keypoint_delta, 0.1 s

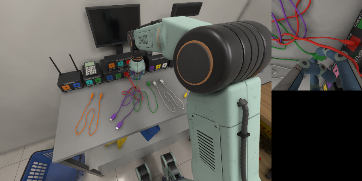R 6 430 507, -1 99 14, -7 -14 99, 22, tips 0 29 102, 13 -1 144, -15 0 145. Base. Head -21 47. Camera 490, 0 73 68, 100 0 0

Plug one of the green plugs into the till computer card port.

R459480479495497524491499494t500500500i476498486m525497487 B500500500
